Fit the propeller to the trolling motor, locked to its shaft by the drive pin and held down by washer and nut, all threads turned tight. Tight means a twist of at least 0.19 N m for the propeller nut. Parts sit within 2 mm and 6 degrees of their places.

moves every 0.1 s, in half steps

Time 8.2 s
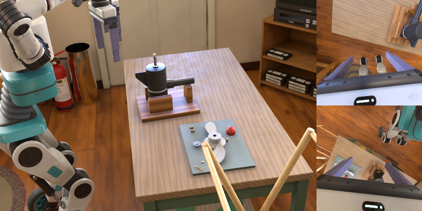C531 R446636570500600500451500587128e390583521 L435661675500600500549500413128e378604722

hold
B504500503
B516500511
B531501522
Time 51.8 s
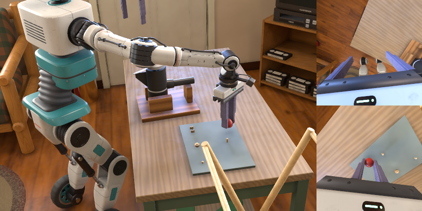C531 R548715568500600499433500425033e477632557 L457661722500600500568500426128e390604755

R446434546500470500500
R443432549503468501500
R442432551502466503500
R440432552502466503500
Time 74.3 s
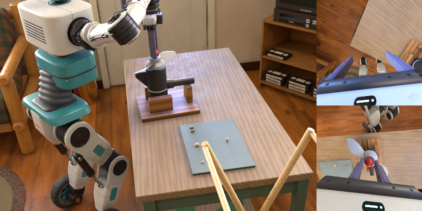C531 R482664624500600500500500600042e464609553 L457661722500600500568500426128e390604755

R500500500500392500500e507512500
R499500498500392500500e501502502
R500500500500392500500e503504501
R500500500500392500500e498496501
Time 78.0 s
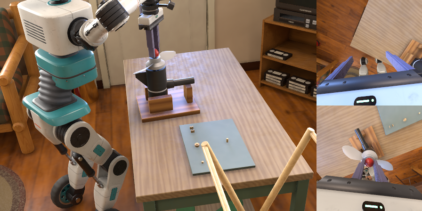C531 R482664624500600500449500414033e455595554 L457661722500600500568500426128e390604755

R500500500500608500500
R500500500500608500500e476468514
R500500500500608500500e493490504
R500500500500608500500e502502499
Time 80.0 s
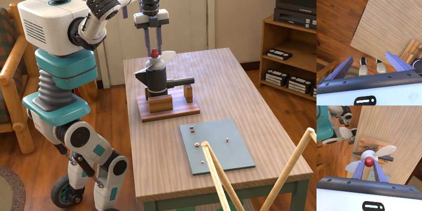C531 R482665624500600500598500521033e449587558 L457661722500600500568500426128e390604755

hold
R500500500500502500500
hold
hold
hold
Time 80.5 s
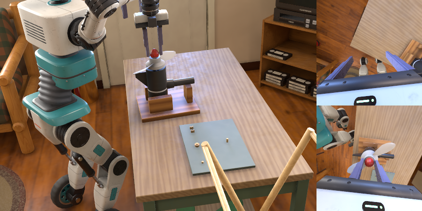C531 R482664624500600500599500515042e448587558 L457661722500600500568500426128e390604755

R500500500500470500500
R500500500500438500500
R500500500500416500500
R500500500500402500500
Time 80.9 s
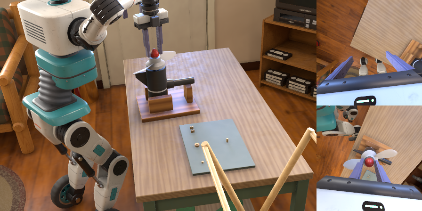C531 R482664624500600500585500552042e453593555 L457661722500600500568500426128e390604755

R502500499500394500500
R502500499498394501500
R500500500498394501500
R500502500500394500500
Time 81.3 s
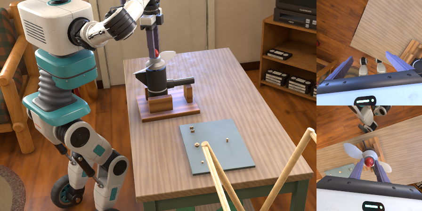C531 R482664624500600500522500598042e462606553 L457661722500600500568500426128e390604755

R500502500500394500500
R499500498499394498500e517526502
R500500500499394498500e500500500
R499500498498394501500e496490500
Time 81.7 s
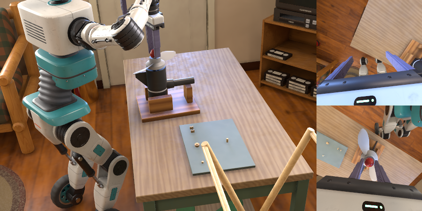C531 R482664624501600500445500583042e466612552 L457661722500600500568500426128e390604755

R500500500498392501500e500496500
R500500500500392500500e500500500
R500500500500394500500e497498499
R500500500500394500500e496494500
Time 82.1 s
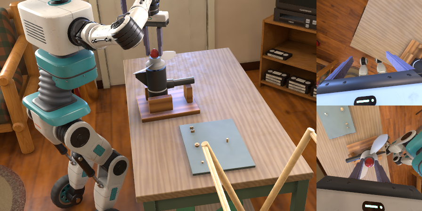C531 R482664624500600500402500518042e465612552 L457661722500600500568500426128e390604755

R500500500500392500500e500500500
R500500500500392500500e502502499
R500500500500394500500e502502499
R500500500500394500500e503504501
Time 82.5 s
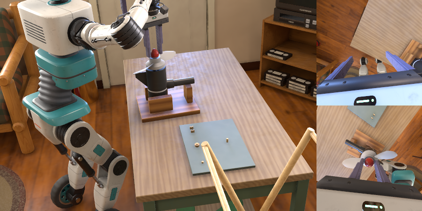C531 R482664624500600500419500441042e466612552 L457661722500600500568500426128e390604755

R500500500500394500500e503504501
R500500500500396500487e497496499
R500500500500408500500e497496499
R500500500500428500500e495494499
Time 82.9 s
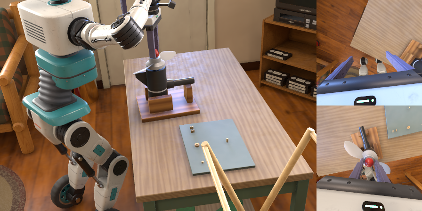C531 R482664624500600500482500402033e466612553 L457661722500600500568500426128e390604755

R500500500500458500500e495492499
R500500500500486500493
hold
hold
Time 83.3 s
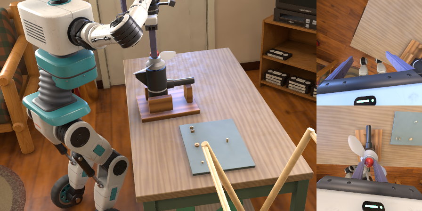C531 R482664624500600500501500400032e465611553 L457661722500600500568500426128e390604755

hold
hold
R500500500500528500500
R500500500500556500500
R500500500500578500500e470458501
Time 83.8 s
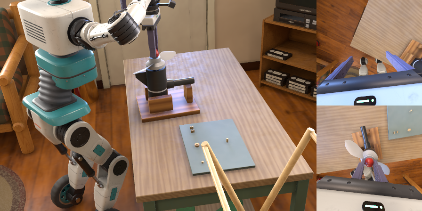C531 R482664624500600500473500404032e463608552 L457661722500600500568500426128e390604755

R500500500500590500500
R500500500500596500500
R500500500500598500500e462446511
R500500500500598500500
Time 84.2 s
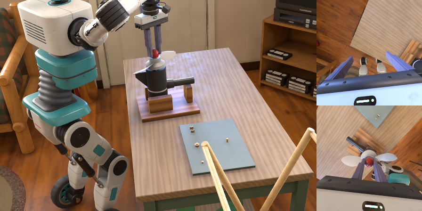C531 R482665624500600500416500446032e456597554 L457661722500600500568500426128e390604755

R500500500500598500500e460444519
R500500500500598500500e470460515
R500500500499598498500e484480509
R500500500500598500500e493492504
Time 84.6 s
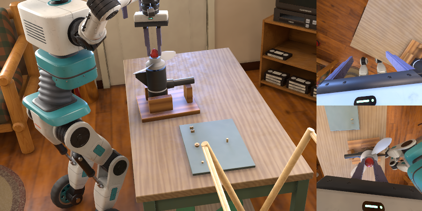C531 R482665624500600500402500518032e450588557 L457661722500600500568500426128e390604755

R500500500500598500500e498498501
R500500500499598498500e500500500
R499500498500598500500e504506495
R499500498500600500500e502502499
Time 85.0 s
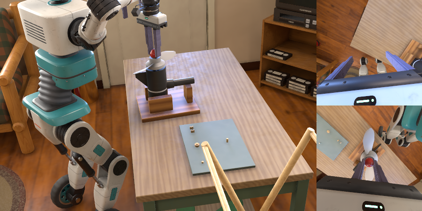C531 R483665624500600500439500580032e450589557 L457661722500600500568500426128e390604755

R500500500500600500500e497496502
R500500500500598500500e498498501
R500500500500598500500e500500500
R500500500500598500500e503506498
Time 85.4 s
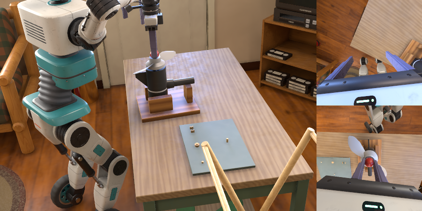C531 R483665624500600500510500600032e449588557 L457661722500600500568500426128e390604755

R500500500500596500510e500500500
R500500500500584500500e502502499
R500500500500566500500
R500500500500538500500e496492505
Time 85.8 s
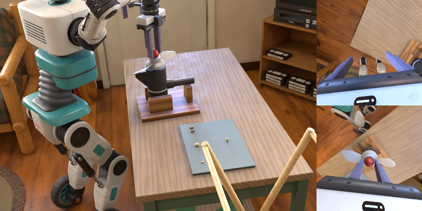C531 R483665624500600500562500579042e449588557 L457661722500600500568500426128e390604755

hold
R500500500500502500500
R500500500
hold
hold
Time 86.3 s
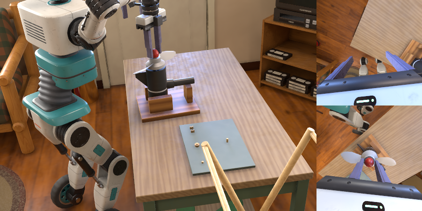C531 R482665624500600500564500577042e449587558 L457661722500600500568500426128e390604755

R500500500500476500500
R500500500500452500486
R500500500500442500500
R500500500500446500500
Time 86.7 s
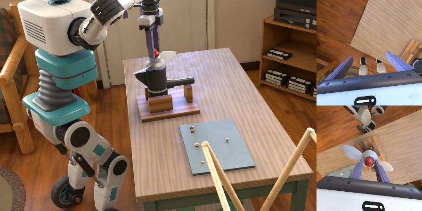C531 R482665624500600500534500594036e452592555 L457661722500600500568500426128e390604755

R500500500500468500500
R500500500500490500492
hold
hold
R500500500500500500504
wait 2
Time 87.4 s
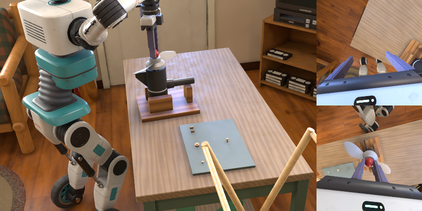C531 R482665624500600500525500597033e454594555 L457661722500600500568500426128e390604755

R500500500500530500500
R500500500500560500500
R500502500498584501500
R500502500500598500500e484476512
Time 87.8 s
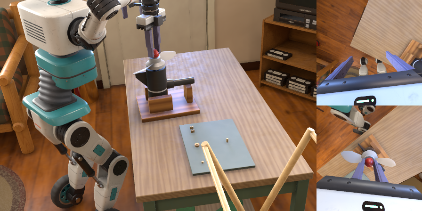C531 R482665624500600500568500573033e450588557 L457661722500600500568500426128e390604755

R500500500500604500500e495496503
R500500500500604500500e501502502
R500500500500592500500e491490505
R500500500500574500500
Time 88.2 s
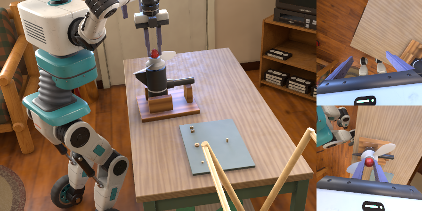C531 R482665624500600500599500512033e449587558 L457661722500600500568500426128e390604755

R500500500500544500500
hold
hold
R499500498500502500517
hold
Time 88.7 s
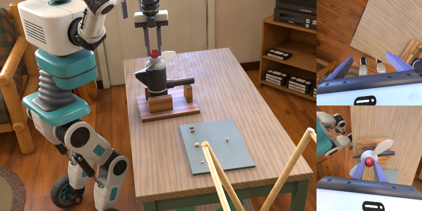C531 R482665624500600500600500500033e447584559 L457661722500600500568500426128e390604755

hold
hold
R500500500
hold
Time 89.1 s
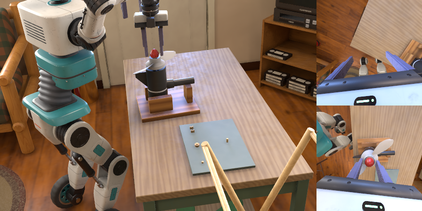C531 R482665624500600500600500499050e446584559 L457661722500600500568500426128e390604755

R501496502
R500478500
R495460499500498500500e501512490
R471452494e494522478
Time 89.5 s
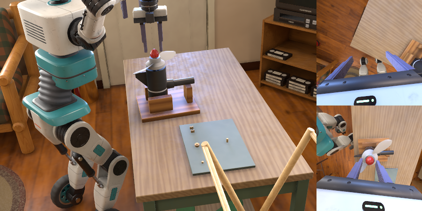C531 R481659624500600500600500500050e446585558 L457661722500600500568500426128e390604755

R446454490e470514476
R427464487e454512476
R420474486e468528470
R430482488e478530474
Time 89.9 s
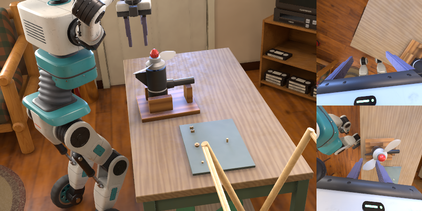C531 R466651621501600500600499500050e439590552 L457661722500600500568500426128e390604755

R445486488e477516484
R458490492e479506492
R472494496e486504496
R487498498
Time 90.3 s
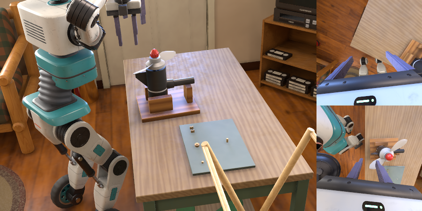C531 R458649620501600500600499500050e434592549 L457661722500600500568500426128e390604755

hold
hold
hold
hold
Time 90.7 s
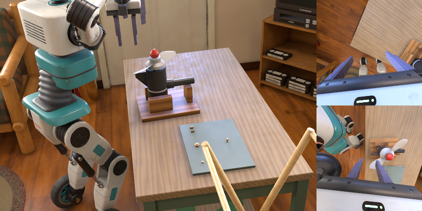C531 R458649620500600500600500500050e434593549 L457661722500600500568500426128e390604755

hold
hold
hold
hold
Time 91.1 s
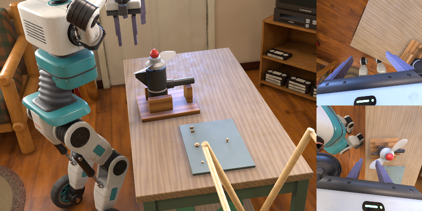C531 R458649620500600500600500500050e434592549 L457661722500600500568500426128e390604755

done
